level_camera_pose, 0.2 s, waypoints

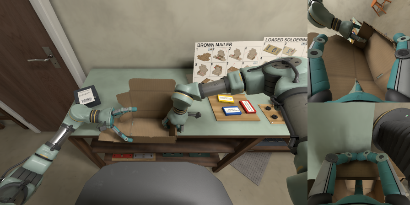R 106 587 348, -2 100 2, -53 0 -85, 14, tips 0 -11 140, 7 -2 136, -24 14 142. L -95 508 341, 98 18 1, -9 54 -83, 142, tips 0 92 141, 74 -43 144, -86 -51 135. Base. Head 0 49. Camera 1461, 0 75 66, 100 0 0
R527647337498600502447500415014t500500500i500500500m500500500 L476627335598518501491554417142t500500500i500500500m500500500 B500500500 E500500

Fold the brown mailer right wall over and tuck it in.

R527648336500600500447500415001t500511494i490500496m529483486 L477627336598518501491554416142t500497502m504504503 B500499500
